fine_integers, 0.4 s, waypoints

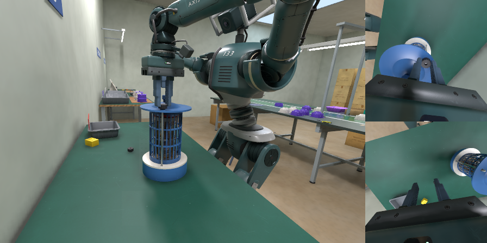R 356 -84 291, 0 0 -100, 0 100 0, 40. L 427 208 253, 0 1 -100, 97 24 0, 23. Base. Camera 554 698 320, -35 -91 -24, -94 35 4
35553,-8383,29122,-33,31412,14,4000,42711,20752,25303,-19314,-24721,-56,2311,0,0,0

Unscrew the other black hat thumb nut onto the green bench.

35521,-8428,29113,-35,31410,22,4000,42672,20734,25395,-7454,-30515,-140,38,-14,1,0
